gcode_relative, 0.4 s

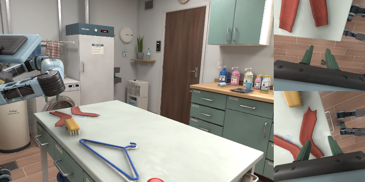R 404 -117 1002, -1 -1 -100, -100 0 1, 50. L 433 131 1001, 2 2 -100, -100 0 -2, 36. Base. Camera 200 -1348 1300, 54 82 -20, 84 -54 3

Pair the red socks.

M100 (base) 7.9 -41.2 3.5
